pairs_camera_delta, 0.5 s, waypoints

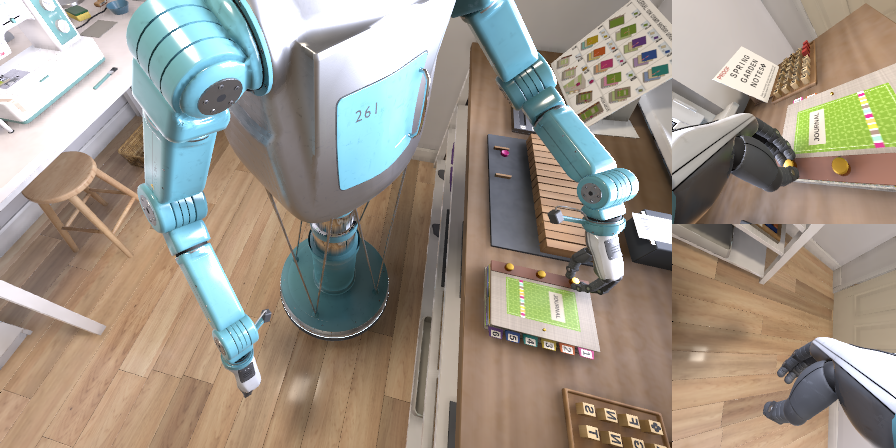R -239 360 774, -49 26 83, 40 92 -5, 40, tips 15 19 125, 21 74 125, 4 75 126. L 539 125 699, 1 54 84, -36 -78 51, 10, tips 15 -35 124, 24 -59 125, 7 -61 126. Base. Camera 1464, 0 -55 -84

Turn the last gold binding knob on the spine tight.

R: position x=+0 y=+0 z=+0 grip=+1 thumb thumb_x=+0 thumb_y=-1 thumb_z=+0 index index_x=+0 index_y=+0 index_z=+1 middle middle_x=+0 middle_y=+0 middle_z=+0 | L: position x=+1 y=+1 z=-1 rotation rx=-0.1 ry=-11.6 rz=-17.6 grip=+6 thumb thumb_x=+0 thumb_y=+3 thumb_z=+0 index index_x=+0 index_y=-3 index_z=+0 middle middle_x=+0 middle_y=-3 middle_z=+0 | base forward=+0 left=+0 turn_left=+0.0
